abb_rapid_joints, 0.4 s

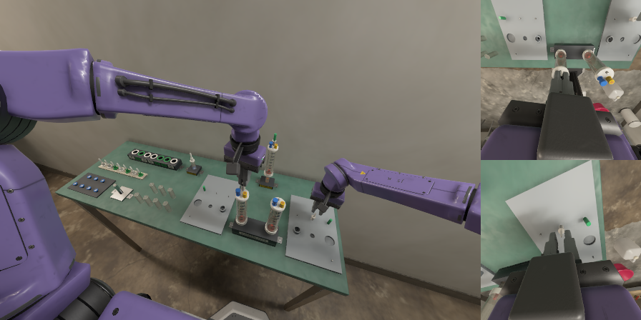R joints 115 36 49 97 88 75 -139, 523 -187 79, 0 0 -100, -22 -98 0, 16. L joints 157 18 42 107 -7 -82 59, 427 87 285, 0 0 -100, -22 -98 0, 4. Torso joints 781. Base. Camera 131 21 644, 71 19 -68, 25 -97 0
T_ROB_R: MoveAbsJ [115.3,36.4,49.2,97.3,87.7,75.2,-139.4], vmax, fine, tool0;
T_ROB_R: g_MoveTo 16.3;
T_ROB_L: MoveAbsJ [156.6,18.4,42.2,107.1,-7.4,-82.2,59.4], vmax, fine, tool0;
T_ROB_L: g_MoveTo 3.8;
Set_torso [781.3];
Set_base [0.0,0.0,0.0];

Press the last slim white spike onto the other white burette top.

T_ROB_R: MoveAbsJ [111.7,35.4,48.8,96.1,86.5,71.9,-137.4], vmax, fine, tool0;
T_ROB_L: MoveAbsJ [155.2,17.8,41.1,109.0,-10.2,-77.9,59.0], vmax, fine, tool0;
T_ROB_L: g_MoveTo 0.3;
Set_base [-0.1,0.0,0.0];
